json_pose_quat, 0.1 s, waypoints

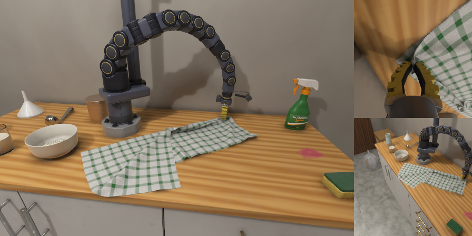R 228 418 931, -1 0 -100, 52 -85 0, 2. Camera 713 -247 1297, -71 55 -43, 61 79 0
{"arm": {"position": [0.228, 0.418, 0.931], "rotation": [0.001, -0.962, -0.272, 0.004], "gripper": 0.002}}

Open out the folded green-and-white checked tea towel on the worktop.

{"arm": {"position": [0.228, 0.418, 0.928], "rotation": [0.003, -0.962, -0.272, 0.003], "gripper": 0.004}}
